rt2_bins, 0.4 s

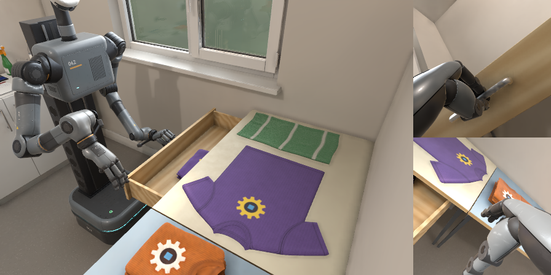R 553 -288 250, 0 0 -100, 100 0 0, 96, tips 17 -13 122, 29 106 123, 6 107 125, -18 107 121. L 431 177 45, 90 0 -43, -43 0 -90, 0, tips 16 -38 122, 24 -48 124, 6 -46 121, -13 -48 120. Base. Camera 1237 -702 911, -45 68 -57, 84 54 -2

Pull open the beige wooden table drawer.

0 128 128 128 128 128 128 0 128 128 128 128 128 128 128 128 128 128 128 128 120 128 128 128 128 128 255 128 128 128 128 128 128 128 128 128 128 128 128 128 128 128
